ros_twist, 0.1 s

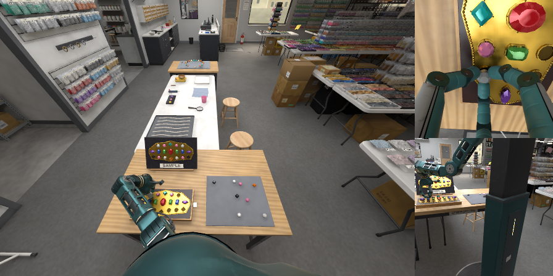R 531 170 47, 0 0 -100, -70 71 0, 15, tips 0 -15 152, 14 8 152, -14 8 152. Base. Head -19 45. Camera 107 -26 833, 67 -24 -71, -33 -94 0

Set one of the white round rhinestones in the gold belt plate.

twist: {linear: {x: 0.004, y: -0.002, z: -0.004}, angular: {x: 0.00, y: 0.00, z: 0.00}}
gripper: {position: 0.000}
thumb: {thumb_x: 0.000, thumb_y: 0.000, thumb_z: 0.000}
index: {index_x: 0.000, index_y: 0.000, index_z: 0.000}
middle: {middle_x: 0.000, middle_y: 0.000, middle_z: 0.000}
cmd_vel: {linear: {x: 0.000, y: 0.000}, angular: {z: 0.00}}
head: {pan: 0.00, tilt: 0.00}
